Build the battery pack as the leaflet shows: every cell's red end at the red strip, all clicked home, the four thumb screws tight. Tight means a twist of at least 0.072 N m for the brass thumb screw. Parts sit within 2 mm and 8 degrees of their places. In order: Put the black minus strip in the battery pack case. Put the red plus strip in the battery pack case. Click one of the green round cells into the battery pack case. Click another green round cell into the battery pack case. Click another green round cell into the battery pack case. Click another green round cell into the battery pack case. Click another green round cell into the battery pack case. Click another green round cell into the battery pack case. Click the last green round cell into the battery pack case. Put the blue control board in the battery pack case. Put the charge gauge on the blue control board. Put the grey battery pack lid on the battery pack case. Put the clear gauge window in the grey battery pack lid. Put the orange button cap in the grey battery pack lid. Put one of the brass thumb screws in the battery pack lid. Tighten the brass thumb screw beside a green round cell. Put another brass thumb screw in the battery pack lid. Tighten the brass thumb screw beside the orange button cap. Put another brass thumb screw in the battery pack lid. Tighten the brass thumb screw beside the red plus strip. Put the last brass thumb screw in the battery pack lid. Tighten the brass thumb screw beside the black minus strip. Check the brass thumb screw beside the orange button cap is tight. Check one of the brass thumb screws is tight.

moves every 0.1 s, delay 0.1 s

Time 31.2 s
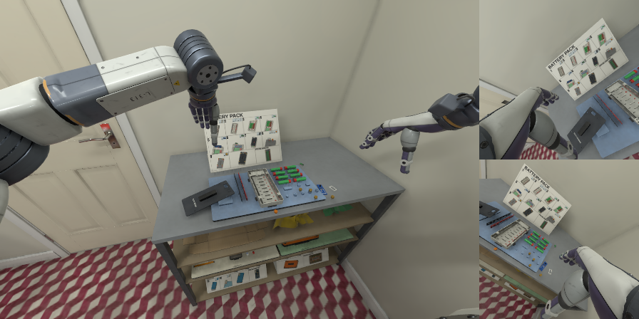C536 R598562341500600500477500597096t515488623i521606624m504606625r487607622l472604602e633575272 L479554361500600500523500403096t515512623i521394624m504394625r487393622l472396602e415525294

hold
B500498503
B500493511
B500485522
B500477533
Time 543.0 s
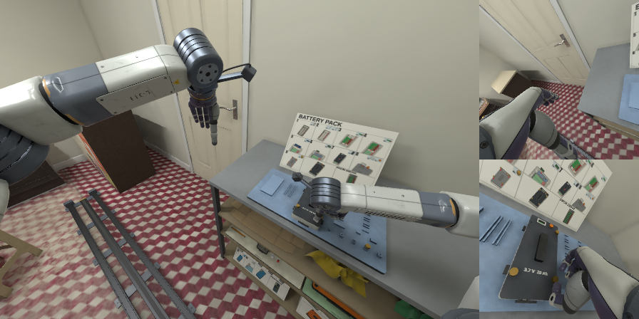C536 R574626338500600500582501557010t517529607i517565608m507543574r490540566l479539559e628564287 L479554361500600500523500403096t515512623i521394624m504394625r487393622l472396602e415525294

R501500501500459501500t501506497i501494497m500500499r500500499l500500499
R501500501501449501500t500499501i500500501m499500501r500500501l500500501
R501500500501444501500t501503498i501495498m500500499r500500499l500500499
R500499500501443501500t500497502i500503502m500500501r500500501l500500501
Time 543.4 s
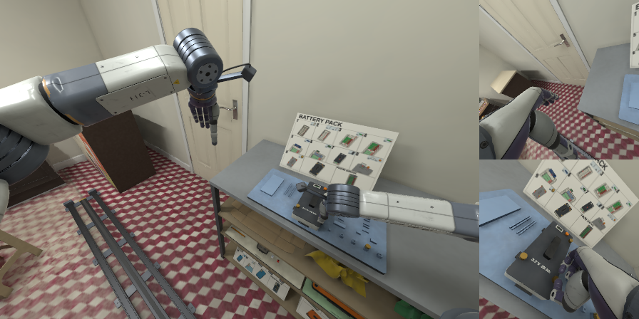C536 R574626338500600499540501592004t518533606i518561607m506543574r490540566l478539559e635559270 L479554361500600500523500403096t515512623i521394624m504394625r487393622l472396602e415525294

R499499501501448501500t500498501
R499499502501454501500
R499500501501458501500i499501500
R500499502501461501500
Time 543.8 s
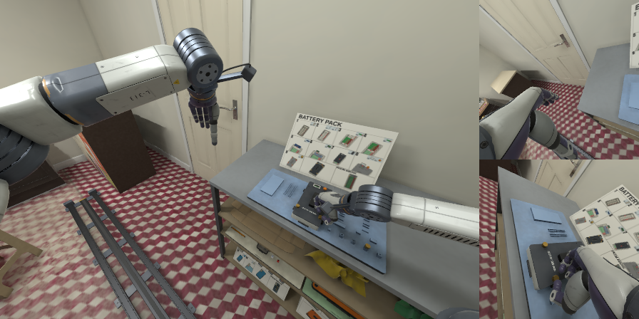C536 R574627338500600499467501594007t518531606i518563608m507543574r490540566l478539560e638554259 L479554361500600500523500403096t515512623i521394624m504394625r487393622l472396602e415525294

R500499501501463501500
R500499502500464501500
R499500501500464501500
R499500501500462501500
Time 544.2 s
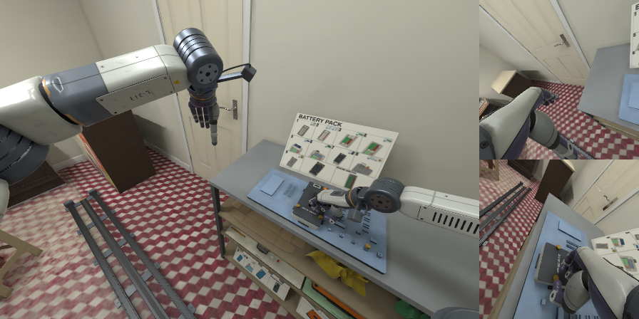C536 R574626339500600499431501572007t518531606i518563608m507543574r490540566l478539560e637553260 L479554361500600500523500403096t515512623i521394624m504394625r487393622l472396602e415525294

R498500500501460501500
R498500500500454501500
R498500500500448501500
R498500500500444501500
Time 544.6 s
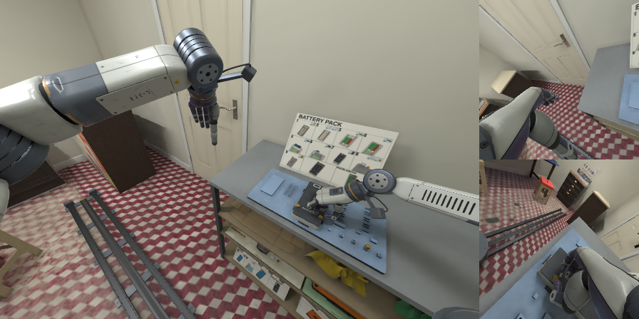C536 R573626339499600499401500515007t518531606i518563608m507543574r490540566l478539560e635558270 L479554361500600500523500403096t515512623i521394624m504394625r487393622l472396602e415525294

R498500500500443500500
R499500499500442500500
R499500499500442500500e478512543
R500501498500442499500
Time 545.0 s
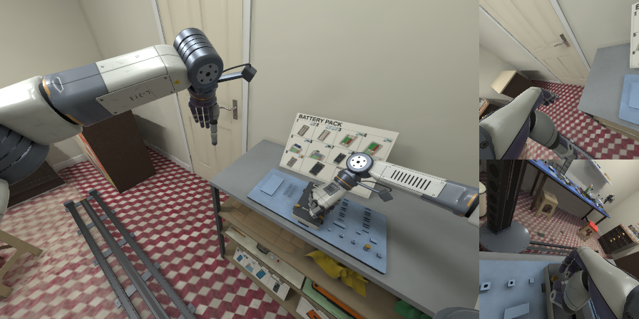C536 R573626338498600500419498442007t518531606i518563608m507543574r490540566l478539560e628564286 L479554361500600500523500403096t515512623i521394624m504394625r487393622l472396602e415525294

R500500499500444499500e476503538
R501500499500451499500
R501501499500461499500
R501505498500477498500
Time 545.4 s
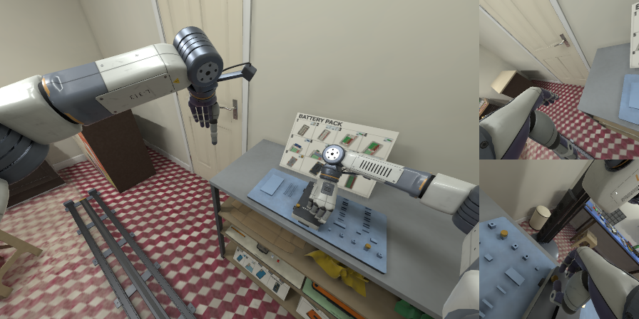C536 R573626338498600499467499406007t518531606i518563608m507543574r490540566l478539560e621565298 L479553361500600500523500403096t515512623i521394624m504394625r487393622l472396602e416525293

R500509498
R500509499500498499500
R500506500
hold
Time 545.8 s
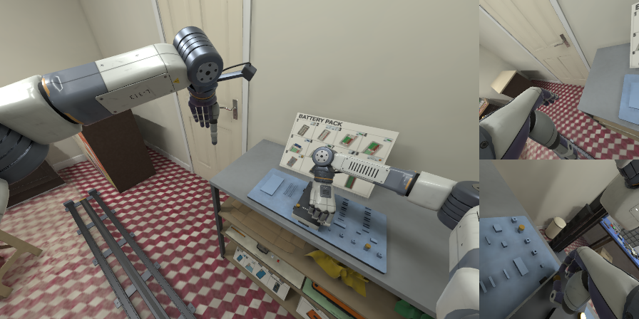C536 R573628337499600499480499402007t518531606i518563608m507543574r490540566l478539560e619566299 L479553361500600500523500403096t515512623i521394624m504394625r487393622l472396602e416525294

hold
hold
R501500501
R501500503
hold
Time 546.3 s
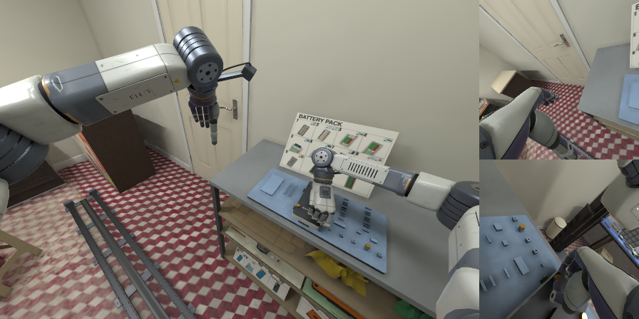C536 R573629338500600499480499402007t518531606i518563608m507543574r490540566l478539560e619567299 L479553361500600500523500403096t515512623i521394624m504394625r487393622l472396602e416525294

hold
hold
Rt500505500i501495500
hold
Ri501495500
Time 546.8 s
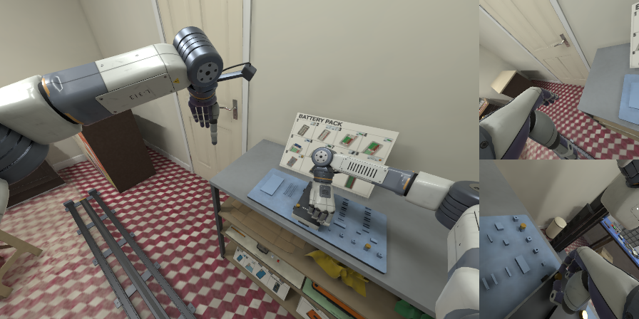C536 R573629338500600499480499402002t518534607i518560608m507543574r490540566l478539560e619567300 L479553361500600500523500403096t515512623i521394624m504394625r487393622l472396602e416525294

Rt500499500i500499500
Rt500506495i501492495m500500499r500500498l501500499
Rt502515490i503484489m500500497r500500497l501500497
R500501501500502500500t503521486i505479485r500500497
R500500501500511500500m500500497r500500497l501500497
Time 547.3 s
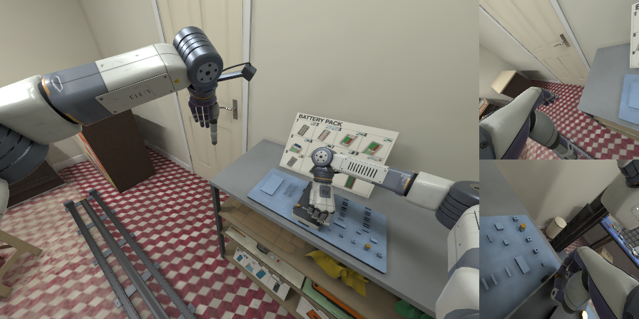C536 R573629338500600499480499402001t518535605i518559608m507543572r490540564l479539557e619567300 L479553361500600500523500403096t515512623i521394624m504394625r487393622l472396602e416525294

R500500501500522500500t503522486i505477484m500500497r500500497
R500501501500535500500m500500497r500500497l500500498
R500501502500543500500m500500497r500500497l500500498
R500501502500548500500m500500497l500500498
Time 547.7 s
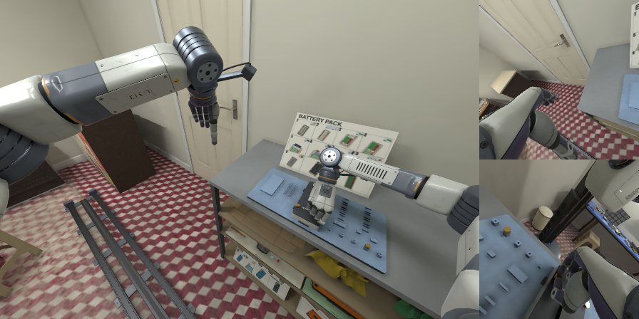C536 R573629339500600499443499418001t518535606i518559608m507543568r490540560l479539555e623566294 L479553361500600500523500403096t515512623i521394624m504394625r487393622l472396602e416525294

R500501502500548500500m500500497r500501497l500501498
R500501502500542500500
R500501502500533500500m500501497l500501498
R500501502500519500500r499501499
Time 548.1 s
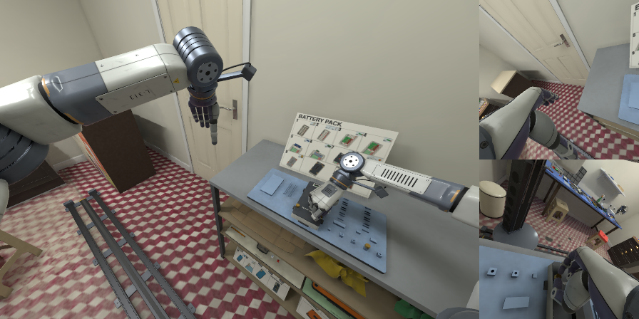C536 R573629339500600499408500462001t519535606i518559608m507544565r491541557l479540552e630563283 L479553361500600500523500403096t515512623i521394624m504394625r487393622l472396602e415525294

R500501502500508500500
hold
Rm500501499r500501499l500501499
hold
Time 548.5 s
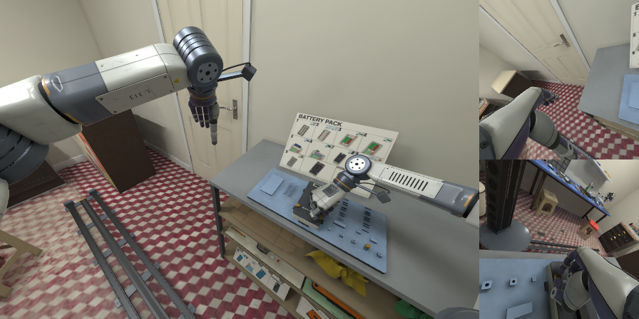C536 R573629339500600499405499469001t519535606i518559608m507545563r490542557l478541551e631563281 L479553361500600500523500403096t515512623i521394624m504394625r487393622l472396602e416525294

hold
hold
R499501501500511500500
R500501502500523500500
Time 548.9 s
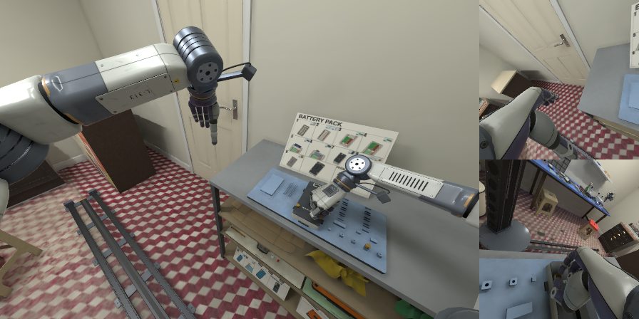C536 R573629339500600499404500472002t519535606i518559608m507545562r490542556l478542551e631562280 L479553361500600500523500403096t515512623i521394624m504394625r487393622l472396602e416525294

R500501502500535500500
R501501502500542500500
R501501502500547499500
R501502502500547499500
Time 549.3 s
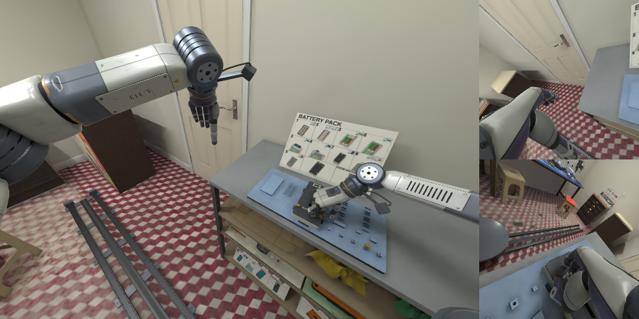C536 R574629339500600499403500525002t519535606i518559608m507545562r490542556l478542551e636558269 L479553361500600500523500403096t515512623i521394624m504394625r487393622l472396602e415525294

R501502502500542500500
R500501502500533500500
R500501502500519500500
hold
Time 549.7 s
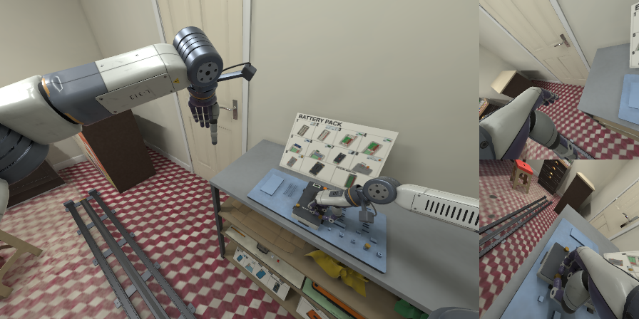C536 R574629339500600499424501565002t519535606i518558608m507545562r490542556l478542551e637554262 L479553361500600500523500403096t515512623i521394624m504394625r487393622l472396602e415525294

hold
hold
R500502502500511500500
R500502502500522499500e502500495
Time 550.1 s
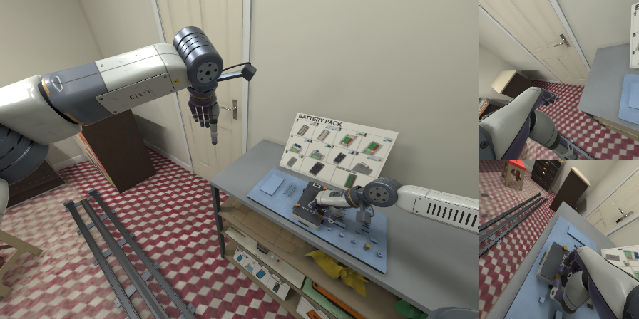C536 R574629339499600499428500569002t519534606i518558608m507545562r490542556l478542551e637553261 L479553361500600500523500403096t515512623i521394624m504394625r487393622l472396602e415525294

R500502501500530499500t500522486i505478483r500501500
R500502502500533499500
R501502502500536500500
R501502502500539499500
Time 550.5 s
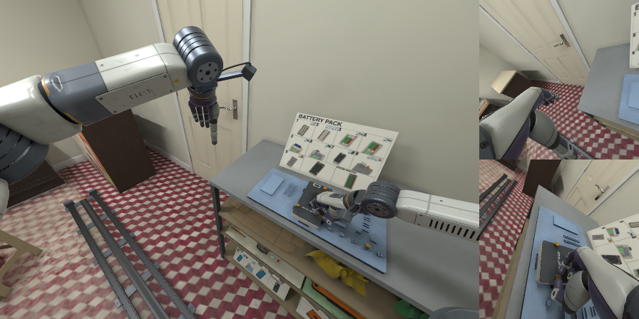C536 R574628339499600499469501595002t516534606i519558608m507545562r490543556l478542551e638553260 L479553361500600500523500403096t515512623i521394624m504394625r487393622l472396602e416525294

R502501502500541499500
R502501502500539499500
R502501502500532499500
R502501502500520499500
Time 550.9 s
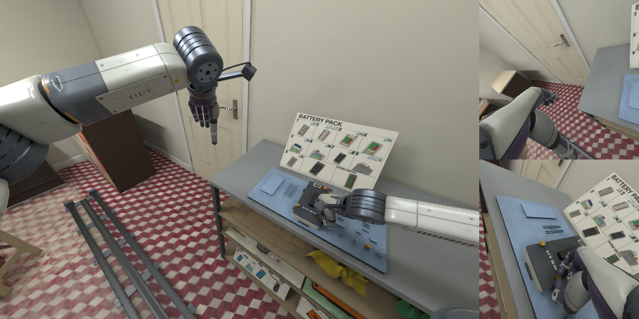C536 R574628339498600499512501599002t515534606i519558608m507545562r490543556l478542551e636556266 L479553361500600500523500403096t515512623i521394624m504394625r487393622l472396602e416525294

R502501502500509499500
Rt506523486
hold
hold
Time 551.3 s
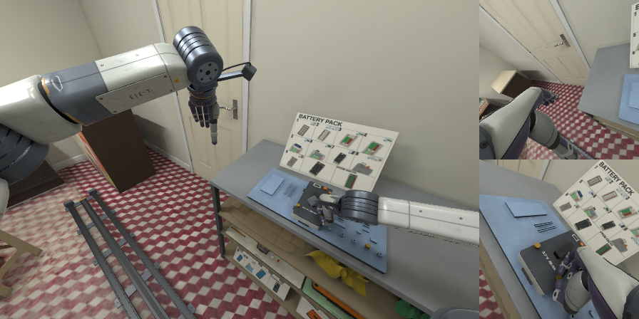C536 R574628339498600500520500598002t514534606i519558609m507545562r490543556l478542551e636557268 L479553361500600500523500403096t515512623i521394624m504394625r487393622l472396602e416525294

R502501502499508499500
R501501501499516499500
R501501500499520499500
R501501500500520499500
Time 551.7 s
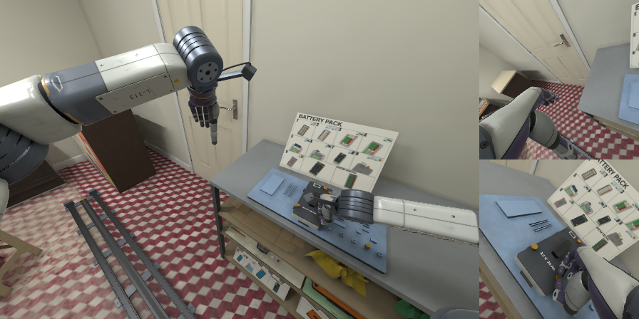C536 R574628338498600500538501592002t514534606i519558609m507545562r490543556l478542551e635559272 L479553361500600500523500403096t515512623i521394624m504394625r487393622l472396602e416525294

R501501500500513499500
R501501500500506499500
Rt508523485
hold
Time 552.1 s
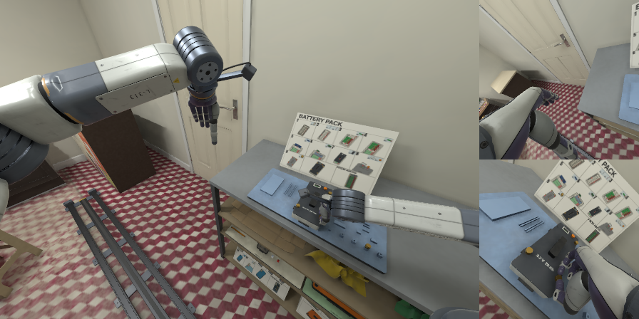C536 R574628338499600500546500589002t514535606i519558609m507545562r490543556l478542551e634561275 L479553361500600500523500403096t515512623i521394624m504394625r487393622l472396602e416525294

hold
R501501500499508499500e497501510
R501501500499516500500
R500501500499521500500
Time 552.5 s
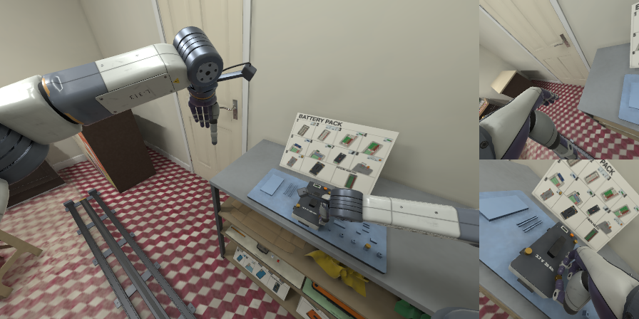C536 R574629338499600499554501584002t514534606i519558609m507545562r490543556l478542551e632562278 L479554361500600500523500403096t515512623i521394624m504394625r487393622l472396602e416525294

R500501499500520500500
R500501499500513499500
hold
hold
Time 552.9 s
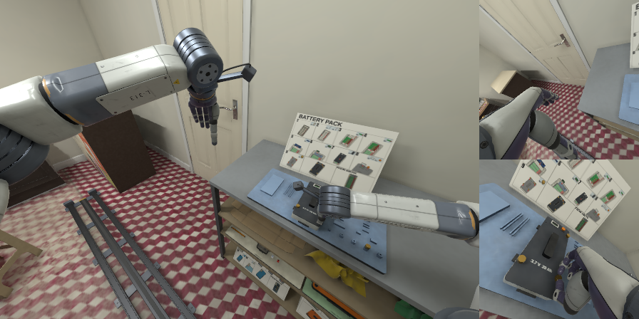C536 R574629338500600500568500573002t514535606i519558609m507545562r490543556l478542551e630564283 L479554361500600500523500403096t515512623i521394624m504394625r487393622l472396602e416525294

Rt509523485
hold
R501501500500505500500
R500501500500512500500
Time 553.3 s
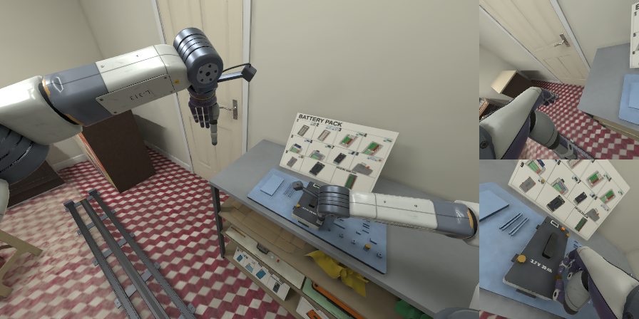C536 R574629338500600500570501572002t514534606i519558609m507545562r490543556l478542551e630564283 L479554361500600500523500403096t515512623i521394624m504394625r487393622l472396602e416525294

R500501500500518500500
R500501500499521500500
R500501500499517500500
R499501500500510500500e495501509
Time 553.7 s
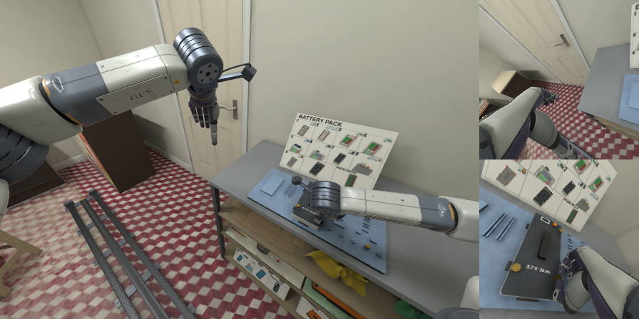C536 R574629338499600499585501552002t514534606i519558608m507545562r490543556l478542551e627567289 L479554361500600500523500403096t515512623i521394624m504394625r487393622l472396602e416525294

Rt510524485i505479483
hold
hold
R500502500500508500500
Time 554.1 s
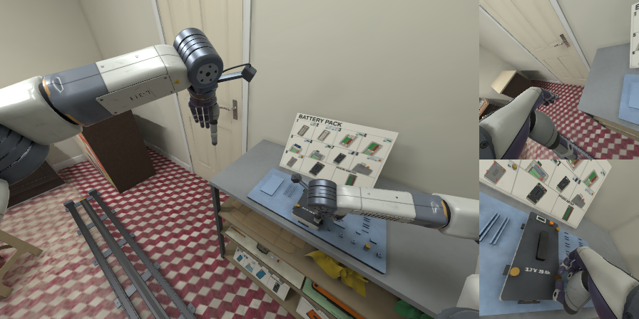C536 R574629338499600500586501551002t514534607i518558608m507545562r490543556l478542551e626567290 L479554361500600500523500403096t515512623i521394624m504394625r487393622l472396602e415525294

R500502500500516500500
R499502500499521500500
R499502500499520500500t510523485i505480484
R499502501500513500500
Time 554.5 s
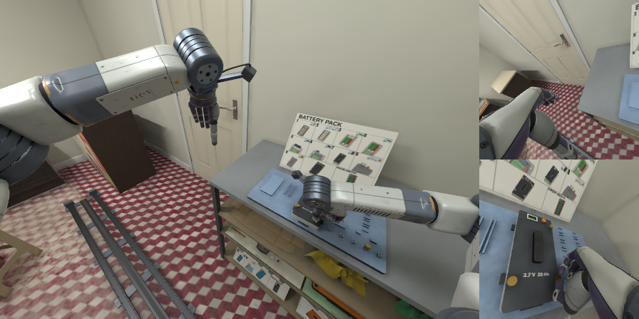C536 R574629337499600499596501528002t515534607i518558608m507545562r490543556l478542551e623569294 L479554361500600500523500403096t515512623i521394624m504394625r487393622l472396602e415525294

hold
hold
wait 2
R499500501t506513493i502489493
R499499501500499500500t500499500i500499500
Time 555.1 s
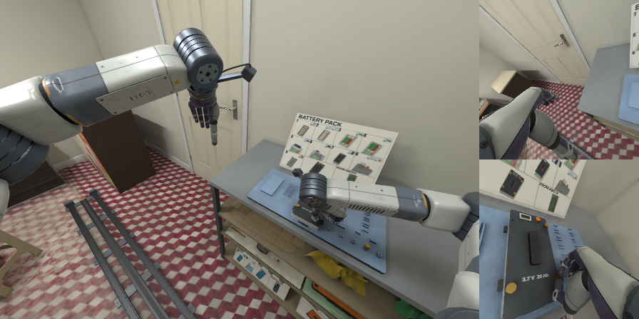C536 R574629337499600499597501526002t515534607i518557608m507545562r490543556l478542551e622569295 L479554361500600500523500403096t515512623i521394624m504394625r487393622l472396602e415525294

R499499502500489500500t500498500i500502500
R499500502500476500500t500495501i500504500
R500500501500461500500i500504500
R501500501500451500500t501498500i500504500m500499503r500499502l500499501
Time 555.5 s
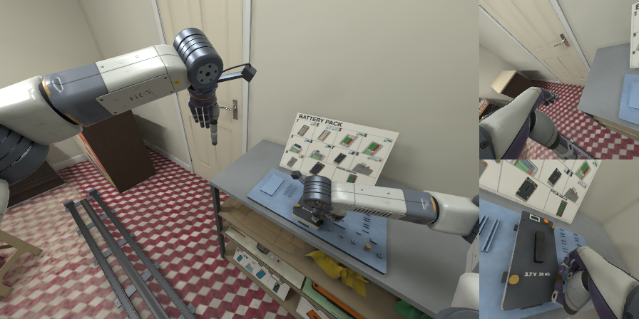C536 R574629338499600499586501552008t515530607i518561608m507545562r490543556l478542551e626567289 L479554361500600500523500403096t515512623i521394624m504394625r487393622l472396602e416525293

R501499501501447501500t502501499m500499506r500500504l501497503
R501500501501446501500t502501499i499501500r500499504l501498505
R500499501501445501500m500500506r500497504
R500499501501446501500t501500500m500500506r500498504l500500502
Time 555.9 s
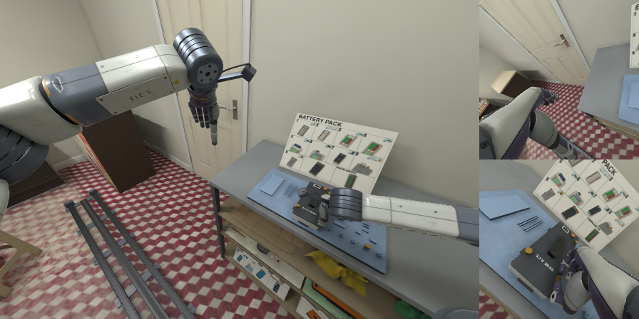C536 R574629338500600498530502595008t517531606i518563608m507544569r490541561l479539555e635559271 L479554361500600500523500403096t515512623i521394624m504394625r487393622l472396602e415525294

R500499501501449501500m500499505r500499505l500501503e510484463
R500500501500454501500m500500502
R500499501501458502500m500500501l500500502
R500499502501463502500l500500501
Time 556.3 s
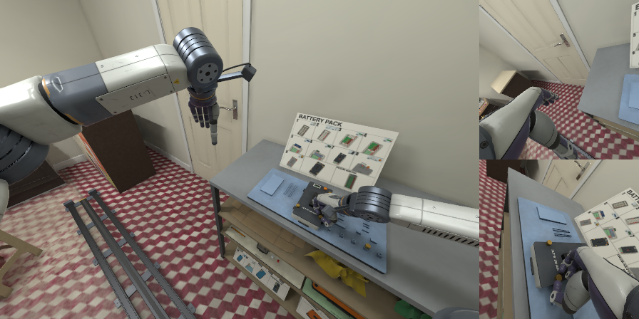C536 R574629338500600499461501592007t517531606i518563608m507544573r490540566l478540558e637554260 L479554361500600500523500403096t515512623i521394624m504394625r487393622l472396602e415525294

R500499502501473501500
R501501503501486501500l500500501
hold
hold
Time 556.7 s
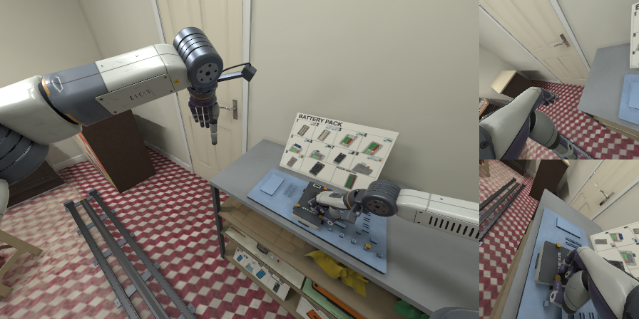C536 R574629339500600500445500584007t517531606i518563608m507544574r490540566l478540559e638553260 L479554361500600500523500403096t515512623i521394624m504394625r487393622l472396602e416525294

R500501500500500500500l501499501
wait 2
R500500499
R500499498
hold
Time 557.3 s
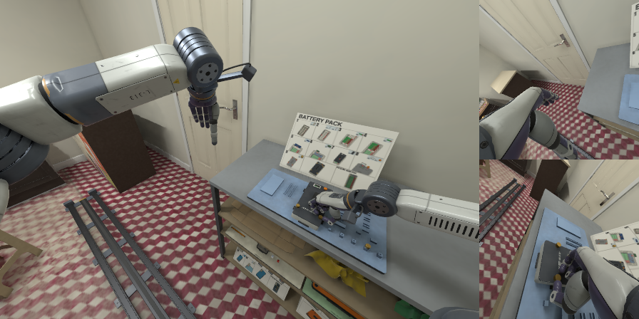C536 R574629339500600499445500583007t517531606i518563608m507544574r490540566l479539560e638553260 L479554361500600500523500403096t515512623i521394624m504394625r487393622l472396602e416525294

hold
R500500499
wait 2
Rt500505500i500495500
hold
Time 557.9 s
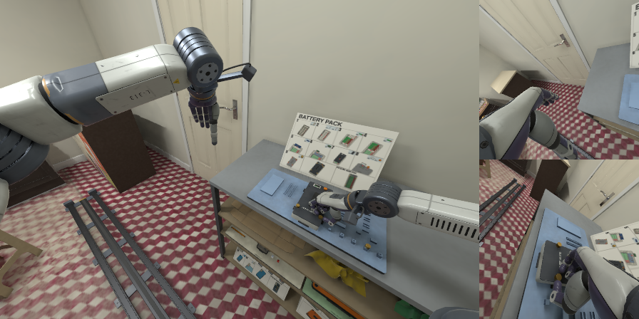C536 R574629338500600500445500584006t517532607i518562608m507544574r490540566l479539560e638553259 L479554361500600500523500403096t515512623i521394624m504394625r487393622l472396602e416525294

Ri501495500
Rt500498500i500499500
Rt501507495i502492495m500500499r500500499l500501498
Rt502516490i503484489m500500497r500500497l500500497
Rt503522486i505479485
R500500500m500500497r500500497l501500497
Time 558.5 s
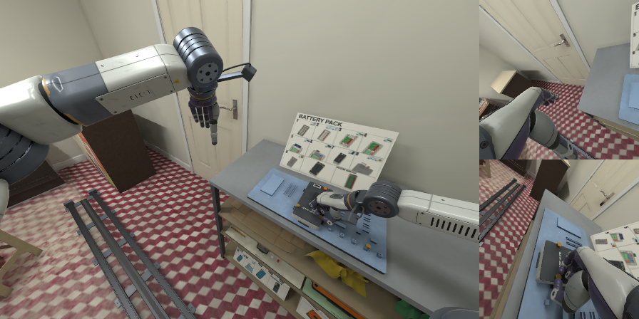C536 R574629338500600500445500584001t518535606i519559608m507544571r490540563l479539557e638553259 L479554361500600500523500403096t515512623i521394624m504394625r487393622l472396602e415525294

R500500500500504500500t503522486i504478484m500500497r500500497
R501501500499511500500m500500497r500500497l501501498
R501501500499518500500m500500497r500500497l500500498
R501501500500521500500
